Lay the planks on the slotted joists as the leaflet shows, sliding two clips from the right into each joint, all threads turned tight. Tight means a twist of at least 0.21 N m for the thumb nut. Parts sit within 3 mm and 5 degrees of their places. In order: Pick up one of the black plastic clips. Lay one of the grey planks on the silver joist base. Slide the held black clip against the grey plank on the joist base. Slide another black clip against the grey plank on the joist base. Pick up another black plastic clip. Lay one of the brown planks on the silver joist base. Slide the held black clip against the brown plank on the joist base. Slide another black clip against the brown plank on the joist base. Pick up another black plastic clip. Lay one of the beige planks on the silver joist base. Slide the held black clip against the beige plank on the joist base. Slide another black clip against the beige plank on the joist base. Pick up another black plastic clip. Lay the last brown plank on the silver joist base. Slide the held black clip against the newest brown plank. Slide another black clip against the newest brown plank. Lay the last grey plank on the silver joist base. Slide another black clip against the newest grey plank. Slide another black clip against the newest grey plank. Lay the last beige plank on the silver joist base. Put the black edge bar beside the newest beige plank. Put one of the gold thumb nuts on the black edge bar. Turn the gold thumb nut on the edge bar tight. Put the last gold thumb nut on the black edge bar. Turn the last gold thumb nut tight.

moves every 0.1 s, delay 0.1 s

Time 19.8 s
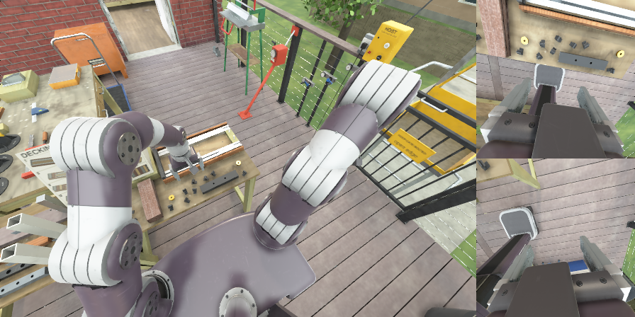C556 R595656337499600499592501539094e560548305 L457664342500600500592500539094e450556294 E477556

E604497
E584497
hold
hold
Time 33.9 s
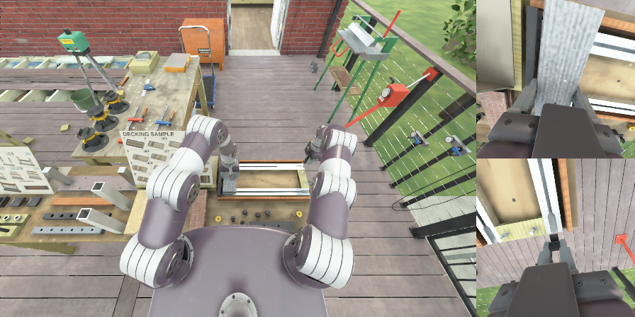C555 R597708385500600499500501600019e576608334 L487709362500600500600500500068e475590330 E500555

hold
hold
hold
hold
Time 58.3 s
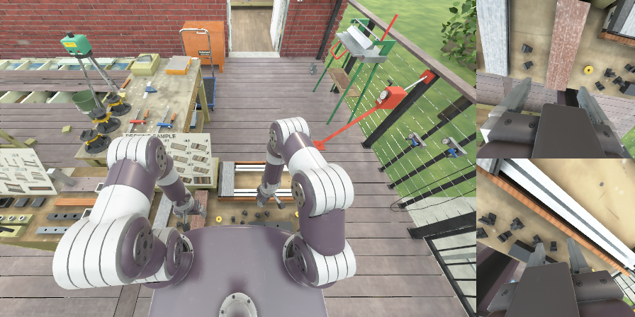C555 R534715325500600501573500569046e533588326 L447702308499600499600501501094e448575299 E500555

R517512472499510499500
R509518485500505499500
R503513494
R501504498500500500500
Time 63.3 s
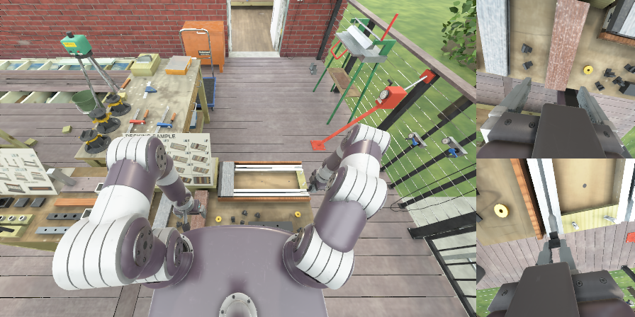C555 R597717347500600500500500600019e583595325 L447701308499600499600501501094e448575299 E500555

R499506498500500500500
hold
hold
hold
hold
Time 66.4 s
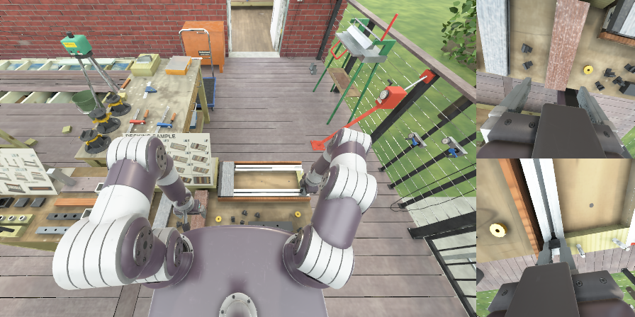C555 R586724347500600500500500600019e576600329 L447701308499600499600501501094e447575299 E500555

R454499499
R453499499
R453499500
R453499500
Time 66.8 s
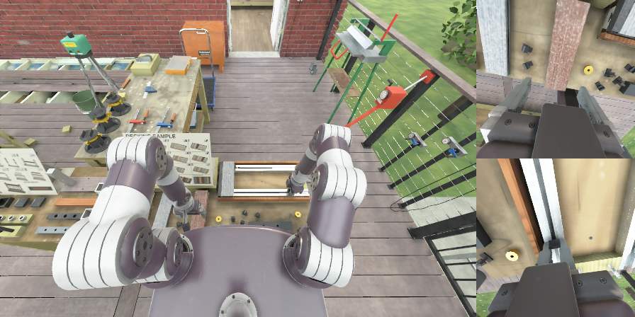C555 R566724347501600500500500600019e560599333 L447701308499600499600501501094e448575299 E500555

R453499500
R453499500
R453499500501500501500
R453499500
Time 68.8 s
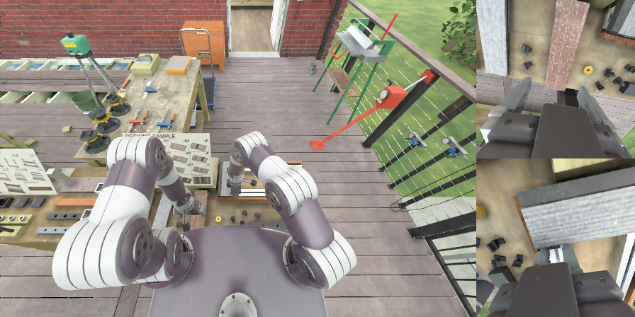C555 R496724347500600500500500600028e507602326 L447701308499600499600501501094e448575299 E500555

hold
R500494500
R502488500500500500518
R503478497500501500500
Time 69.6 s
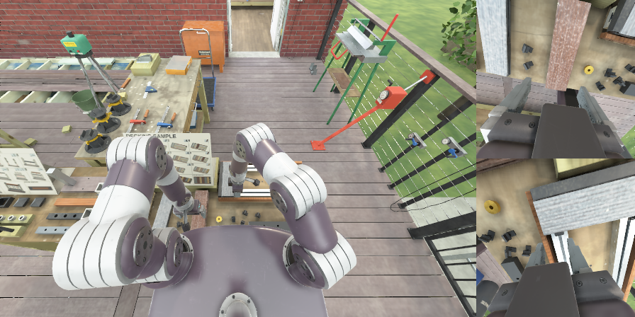C555 R500715341500600501509499600046e510590323 L447701308499600499600501501094e448575299 E500555

R521500455499517500500
R521502455500517500500
R519504459500514500500
R514510472499510500500
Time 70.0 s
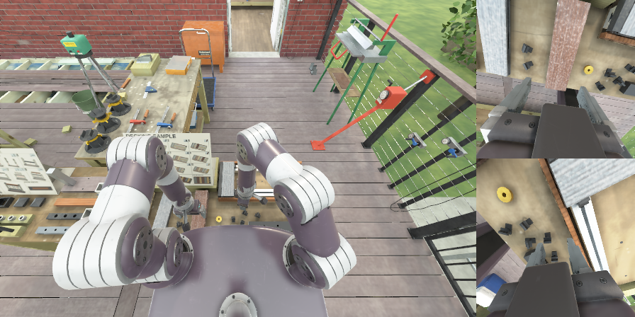C555 R508715323500600501531499595046e510588319 L447701308499600499600501501094e448575299 E500555

R507514485499505500500
R503511494
hold
hold
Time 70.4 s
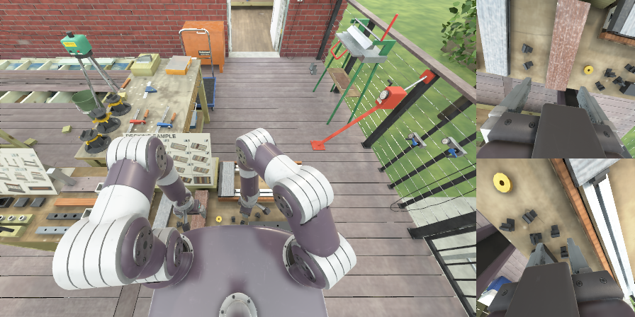C555 R510720319500600500535500593046e509592320 L447701308499600499600501501094e448575299 E500555

hold
hold
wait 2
R501500500
hold
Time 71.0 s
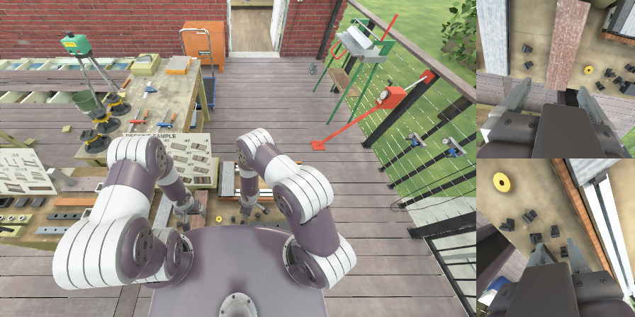C555 R510720319500600500535500594046e510592320 L447701308499600499600501501094e448575299 E500555

R502500499
hold
hold
R500499499e496500506 L501510503500500500490
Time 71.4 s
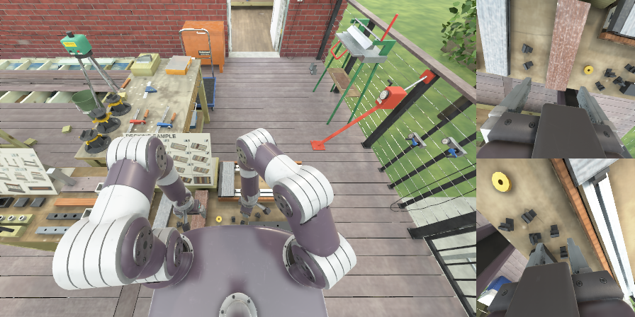C555 R510720319500600500535500594046e510593320 L447701308499600499600501501094e448575299 E500555

L502519506
L502515505
L501505502
hold
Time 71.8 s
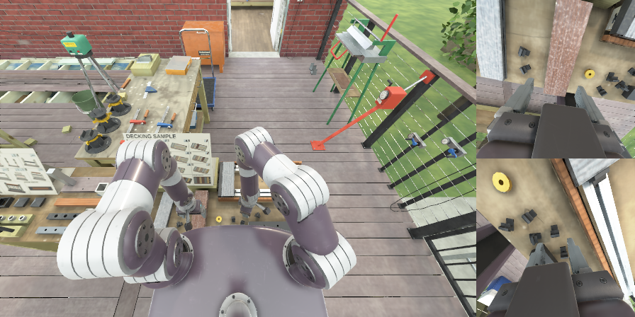C555 R510720319500600500535500594046e509593321 L447707310499600499600501501084e449581301 E500555

hold
hold
R501500499500501500484 L501500501
R501505500500502500500 L502515506501499500500
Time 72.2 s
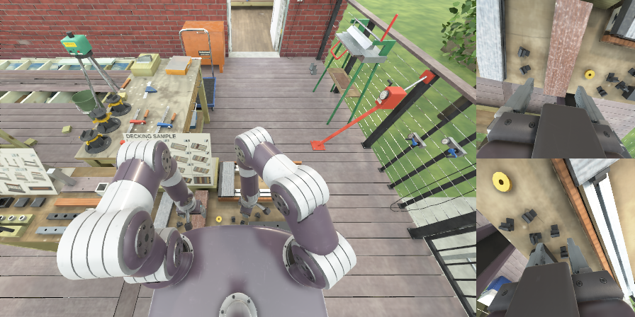C555 R510720319500600500535500594046e509593322 L447707310499600499600501501084e448581302 E500555

R502512499500503500500 L504534512
R502517499 L504541511
R501518500501502500500 L503535508500500499500
R501517499 L502527504
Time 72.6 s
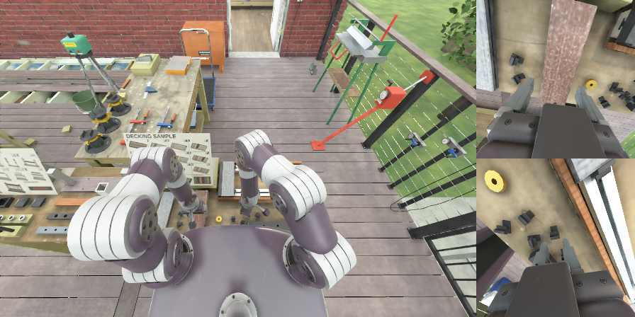C555 R511725319500600500538500592030e508599323 L448720314499600499600501502084e449595306 E500555

R501514498 L501522501
R501509498 L501514499
hold
hold
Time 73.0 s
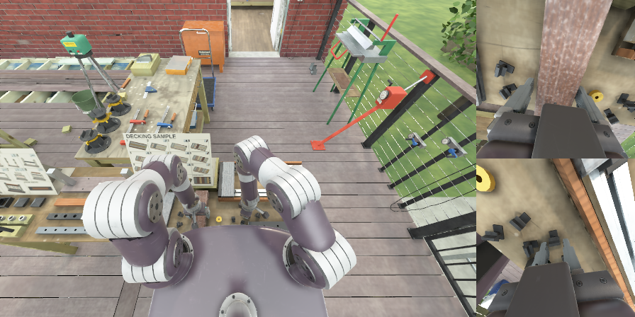C555 R511731319500600500539500592030e508604323 L449729315500600499600500502084e449602307 E500555

R500499500500500500470 L500499500500500500460
L500499499500500500460
L500499499500500500460
L500502499500500500490
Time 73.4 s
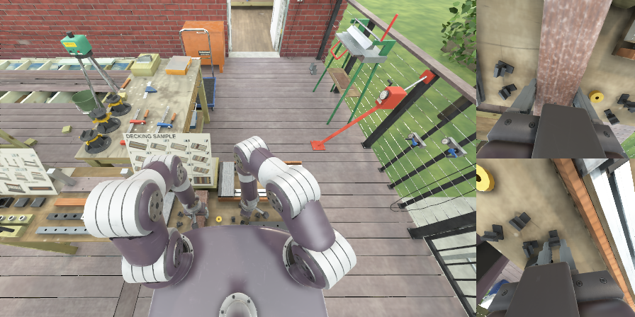C555 R511731319501600500539500592019e507604323 L449728315500600500600500502067e449601307 E500555

L500501500500500500490
L500501500500500500490
hold
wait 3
R500487500 L500489499
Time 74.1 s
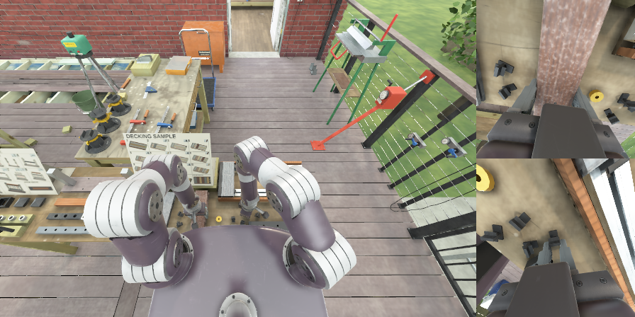C555 R511731319501600500539500592019e508604324 L449728315500600499600500502068e449601308 E500555

R501473500 L501477498501500500500
R505461503 L505465499
R513457506500499500500 L513461499
R526467516500497500500 L529470501
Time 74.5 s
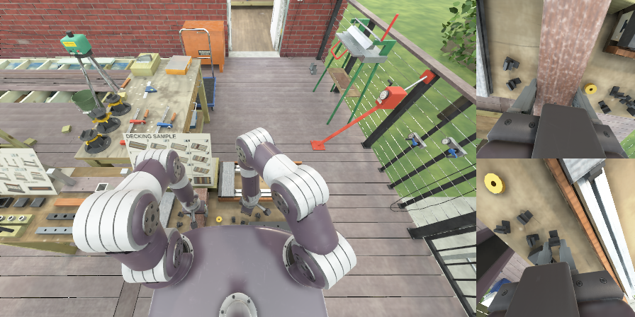C555 R513717321500600501539499592019e512590322 L451716315500600500600500502068e451589306 E500555

R538482527500495500500 L544485503500501500500
R545493534499494500500 L553495508
R548498536500494499500 L556498512
R548500535500494499500 L554499518
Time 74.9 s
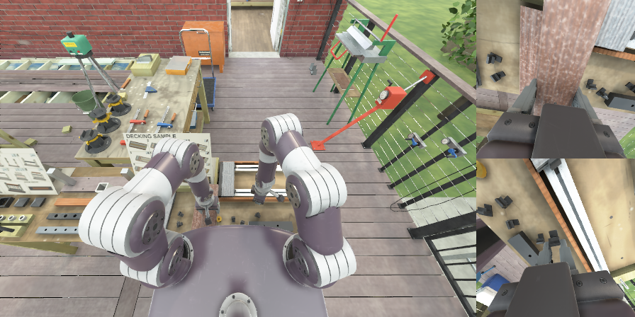C555 R527712332499600500532500595019e526585327 L467713317499600500600501501068e462586307 E500555

R545499534500494499500 L549498523
R538498528500495499500 L538498525
R531498525501496500500 L527499524500501499500
R527499521501496500500 L521499524
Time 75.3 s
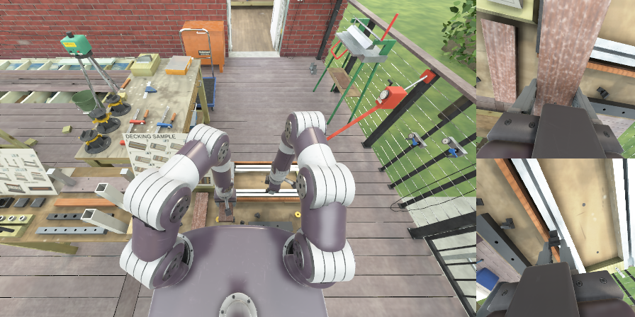C555 R544712346500600500525500597019e544586331 L485713328499600499600501501068e481586320 E500555

R524499518500497500500 L518498523
R519500512500497499500 L513498519
R515499510 L509498516
R513499509500498500500 L507498514501500499500
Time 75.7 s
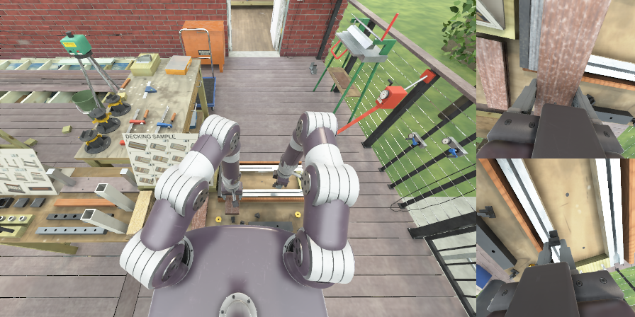C555 R553712352500600500520500598019e551588332 L491713335499600500600501500068e486586326 E500555

R512499509500498500500 L508497514
R512499510 L508497515
R514499510500498499500 L508497516
R524499518500497499500 L512498525
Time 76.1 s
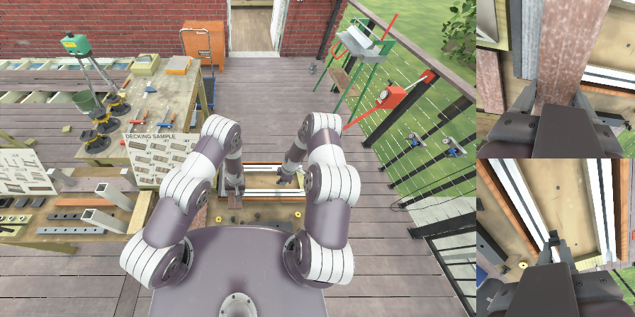C555 R559712357500600500518500598019e555589333 L494713342500600500600500500068e486587327 E500555

R536498528500495500500 L518498539
R543499534500494500500 L521498546
R546499535501494500500 L521499545
R546499534501494499500 L515505532
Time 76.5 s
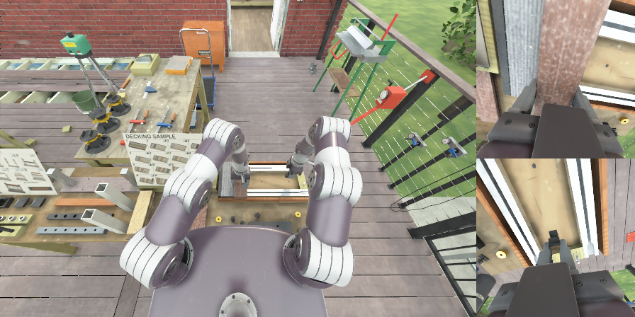C555 R575712369499600499510501599019e565596334 L502713359499600499600501500068e487594329 E500555

R545498534501494499500 L507512517
R541498532501494499500 L501511505
R537500529501495499500
R525508520501497499500
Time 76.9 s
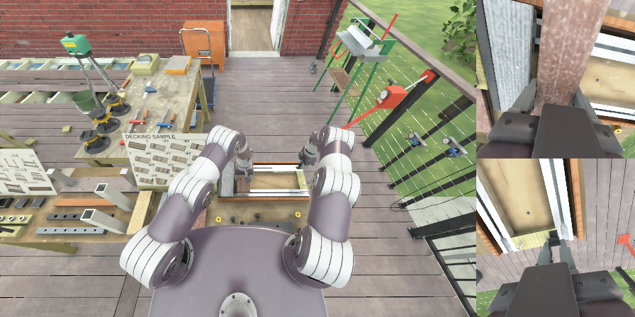C555 R593713383499600500502500600019e574609334 L504718364500600500600500500068e487601330 E500555

R513517509501498499500
R503519503 L499498499
R499514500
R498507499
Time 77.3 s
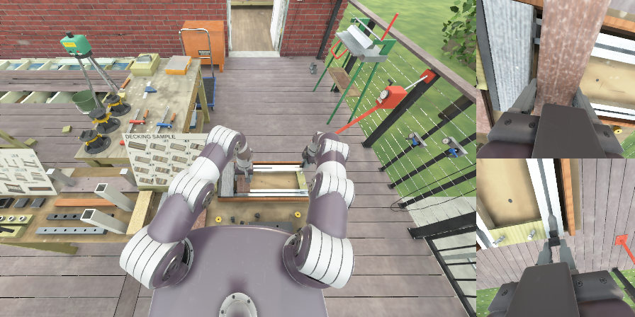C555 R596720386500600500500500600019e575620334 L504718364500600500600500500068e487601330 E500555

hold
hold
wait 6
R498498498
hold
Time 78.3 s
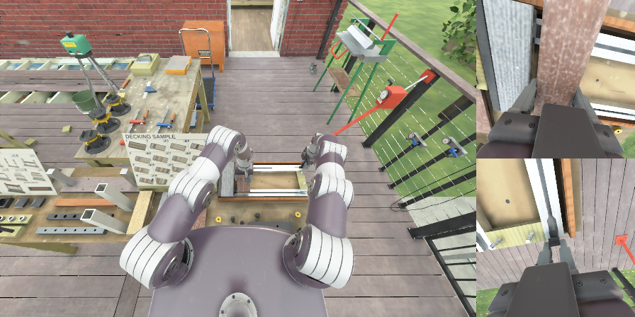C555 R596720386500600500500500600019e575621334 L504718364500600500600500500068e487601330 E500555

R498498498
hold
hold
R498500498 L499506498
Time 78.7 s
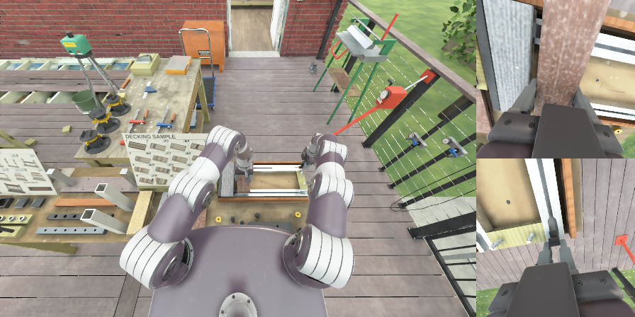C555 R596720386500600500500500600019e575621334 L504718364500600500600500500068e487601330 E500555

R498502498 L500515497
R497504498 L500518497
R495504499 L499514498
R494503499
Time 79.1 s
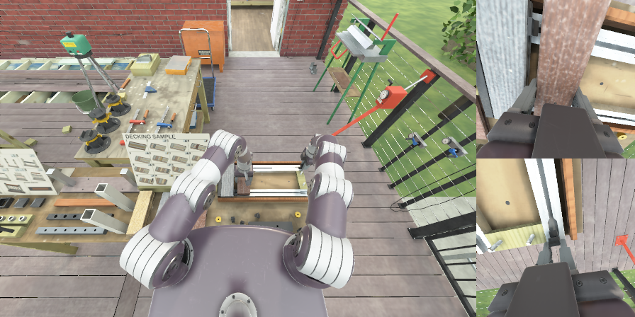C555 R595722386500600500500500600019e574622334 L505724364500600501600500501068e488606331 E500555

R493502500 L498503497498501500510
R493503500 L499502498497500500507
R494505500
R496505499
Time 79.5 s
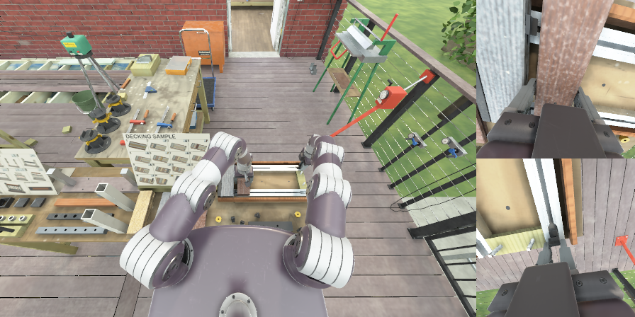C555 R593724387500600500500500600019e573624335 L505725364500600500600500500075e488608331 E500555

R497503498
hold
hold
R498501498 L499496500500500503500
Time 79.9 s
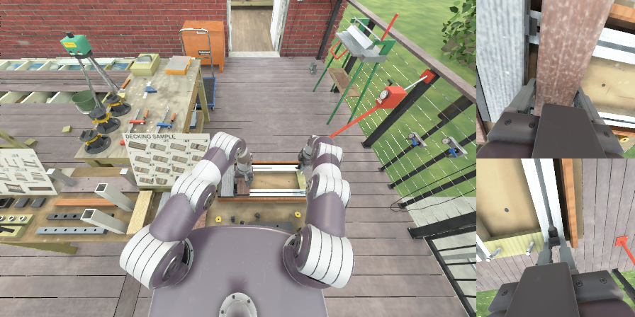C555 R593724387500600501500499600019e573624335 L505725364500600500600500500075e488608332 E500555

L499493502500500507500
L499489505500501511500
L499487506500500513500
L498488505501500512500
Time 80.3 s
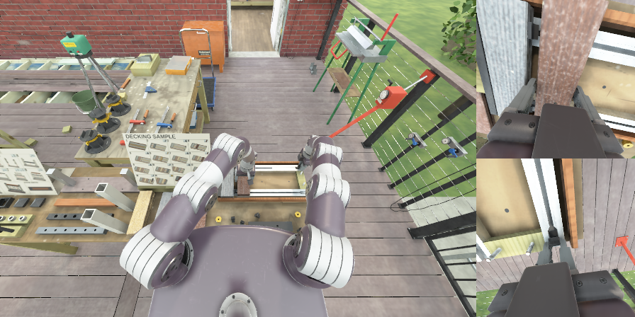C555 R593724387500600500500500600019e573624335 L505722365486599499599514500075e491609330 E500555

L497492503501500508500
L493496501500500504500
L490498500
L489499499
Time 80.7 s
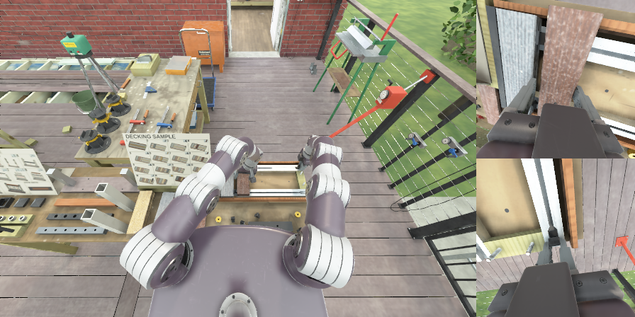C555 R592724387500600500500500600019e572624335 L503720367479598500598521500075e492609329 E500555

L489499499
hold
hold
hold
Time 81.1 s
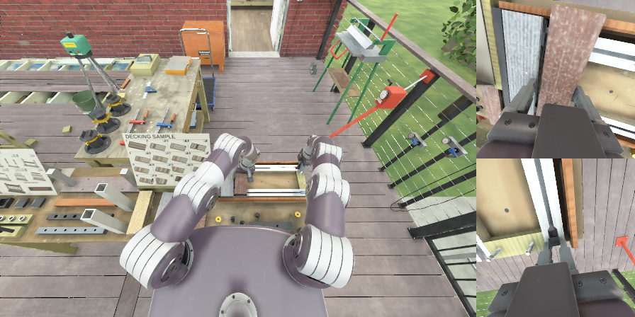C555 R592724387500600500500500600019e572624335 L500719367479598500598521500076e490608330 E500555

R490500498 L499498499500500500500
R480500498 L501496499500500498500
R468499498 L501492499500499492500
R461498498 L500488500500499487500
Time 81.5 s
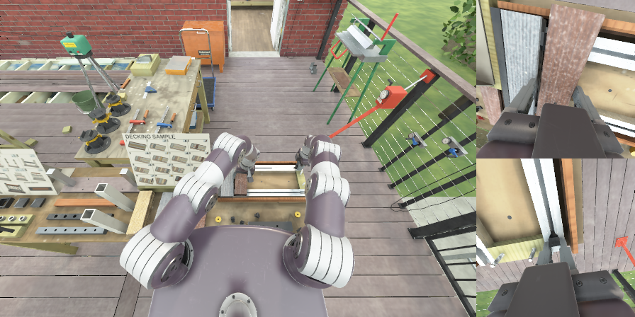C555 R585724386500600500500500600019e569621336 L501718366484599500599516500075e489605330 E500555

R457497498 L499485500501500486500
R455497499 L499482499501500489500
R454498499 L498472496500500493500
R453498499 L497464492
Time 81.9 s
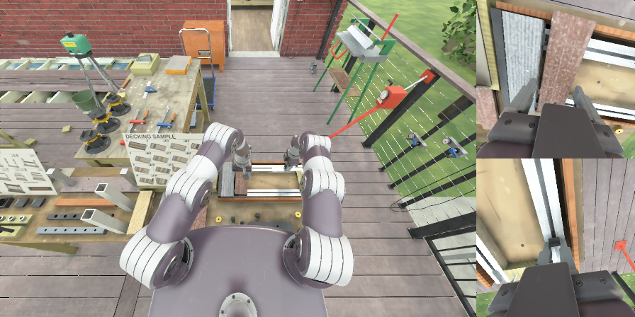C555 R568724386501600500500500600019e559616338 L501711366500600500600500500075e484595330 E500555

R453498498500500501500 L490470481
R453498498 L483482468499500500519
R453498499 L477492457
R453498499 L475497452
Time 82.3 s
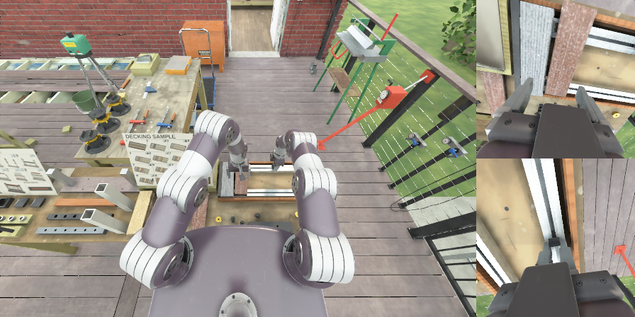C555 R549724386500600500500500600019e547614339 L496702355501600500600499500094e482581326 E500555

R453499499 L471499451500499501500
R453499499 L468500453
R454499499 L464500457
R455499499 L459500462
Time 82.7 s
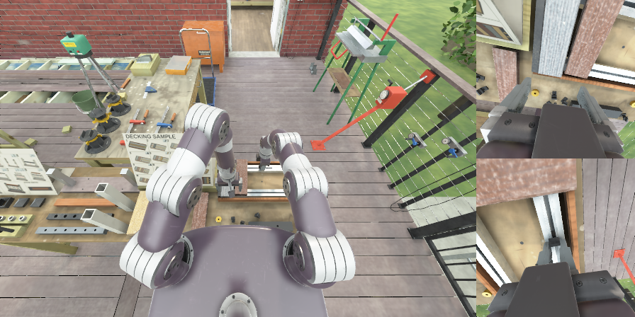C555 R530724386500600500500500600019e535615339 L483702336500600501600500501094e478575324 E500555

R460499498 L453500468
R467499499 L450500474
R476499499 L448500480
R484499499 L448500485
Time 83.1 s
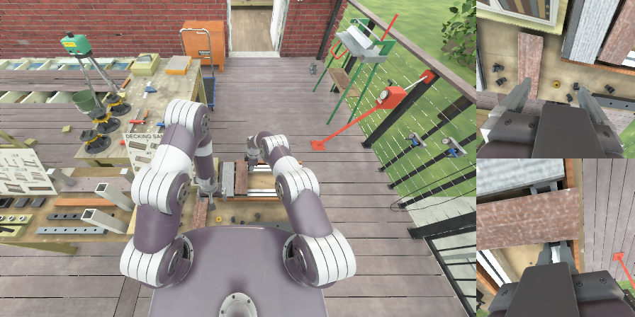C555 R517724386501600500501500600019e527617338 L464702325501600500600499501094e463574327 E500555

R487499499 L456500489
R488499499500499502510 L464500492
R489499499500499502509 L478501496
L490501499500499500500
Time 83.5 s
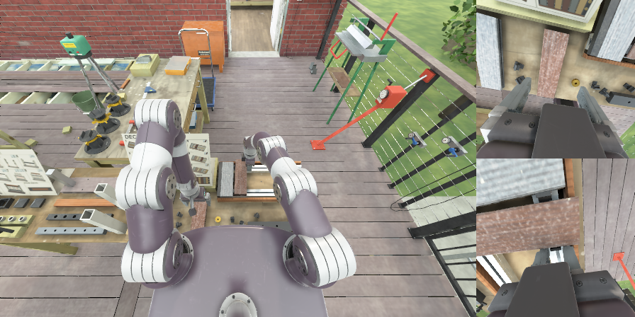C555 R515724387501600500501500600029e526618338 L449702322501600500600499501094e448575328 E500555

hold
L499499500
hold
hold
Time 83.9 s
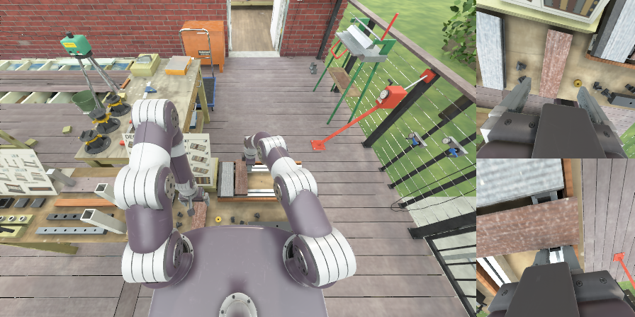C555 R514724387500600500501500600029e525618337 L449702322500600500600500501094e448574328 E500555

hold
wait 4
L497500499500500500500
hold
L497500499
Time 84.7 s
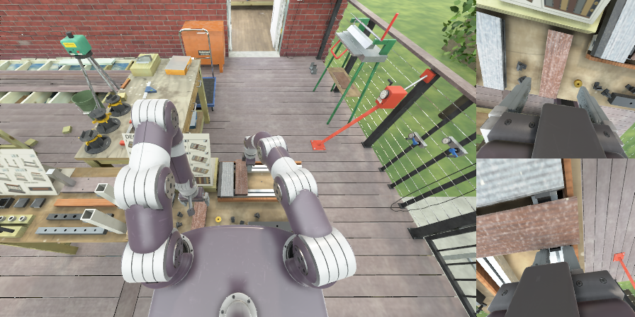C555 R514724387500600500501500600029e525618337 L449702322500600500600500501094e448575328 E500555

hold
hold
R498495498
R501489498
R501478499
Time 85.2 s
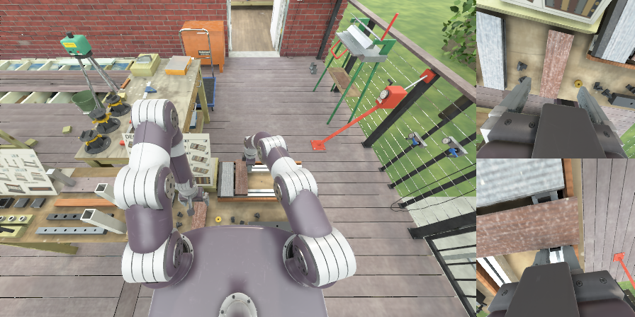C555 R515723386500600500501500600028e526616337 L449702322500600500600500501094e448575328 E500555

R499470502501500500500
R492474511504500500500
R484484523508500501500
R478493534511499501500
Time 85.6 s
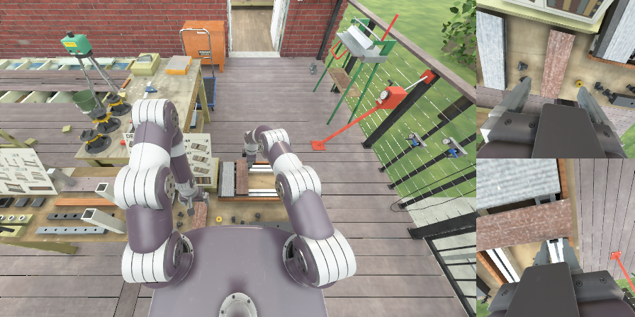C555 R514714390500600504500496600028e525610338 L449702322500600500600500501094e449575328 E500555

R474496539513500500500
R478502532511500500500
R485508522508500500500
R494515511505500500500
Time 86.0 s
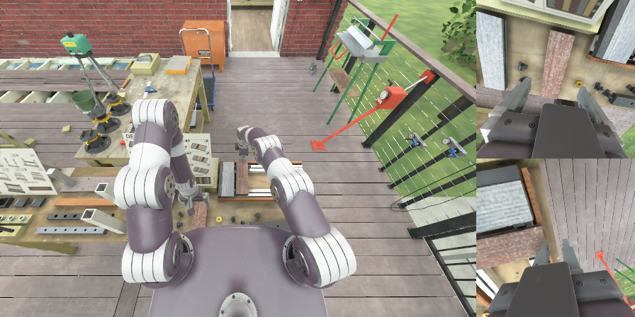C555 R504714404500598518500482598028e522622336 L449702322500600500600500501094e449575328 E500555

R499519502
R501515496
R501508493
R501502492
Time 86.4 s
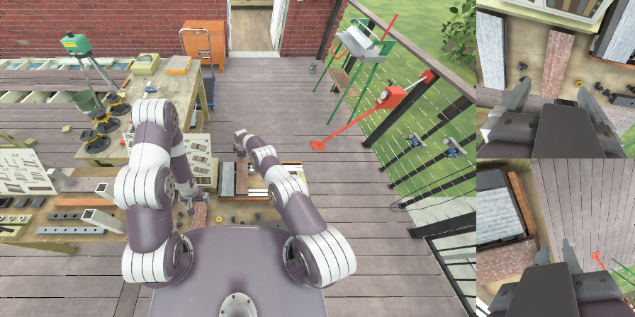C555 R503720405500598521500479598028e521628335 L449702322500600500600500501094e449575328 E500555

R501499491
R501498490
R501499489
R501499492
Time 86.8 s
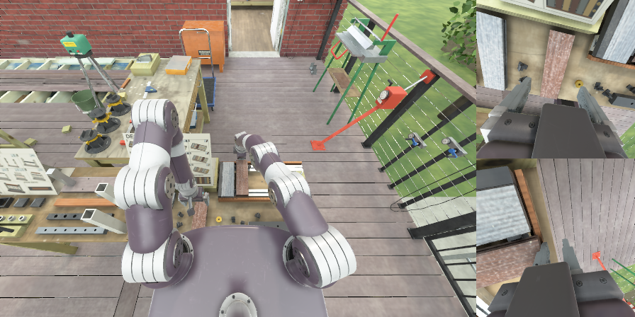C555 R503721402500598522500478598028e520622335 L449702322500600500600500501094e449575328 E500555

hold
hold
hold
hold
hold
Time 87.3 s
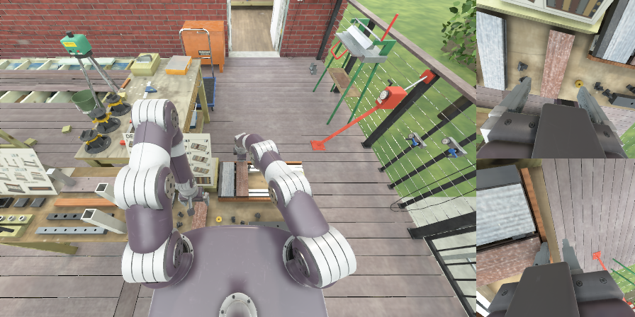C555 R503721401500598522500478598028e520622336 L449702322500600500600500501094e449575328 E500555

hold
R502499499
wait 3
R501494501
R501489501
